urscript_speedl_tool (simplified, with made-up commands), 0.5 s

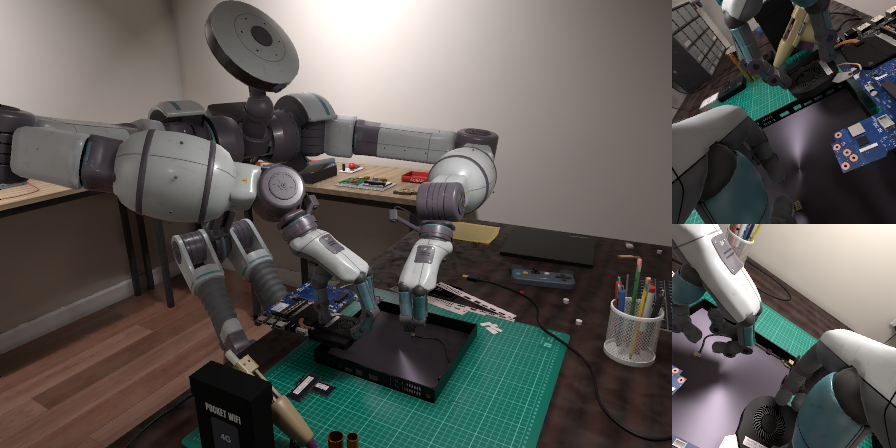R 2 425 754, 0 100 -1, 84 -1 -54, 51, tips 20 17 153, 30 86 154, 6 91 155. L 141 485 832, -1 100 0, 36 1 93, 7, tips 24 -39 133, 27 -77 135, 8 -55 93. Base. Camera 1273, -1 31 95, 100 3 0

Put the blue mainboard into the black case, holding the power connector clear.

right: speedl(in_tool([0.000, 0.000, 0.000, 0.00, 0.00, 0.00]), a=5)
right: rq_move(176)
right: set_thumb([0.000, 0.000, 0.000])
right: set_index([0.000, 0.000, 0.000])
right: set_middle([0.000, 0.000, 0.000])
left: speedl(in_tool([0.000, 0.001, 0.023, 0.00, 0.00, -0.02]), a=5)
left: rq_move(242)
left: set_thumb([0.000, 0.000, 0.000])
left: set_index([0.000, 0.000, 0.000])
left: set_middle([0.000, 0.000, 0.000])
set_base([0.000, 0.000, 0.000])
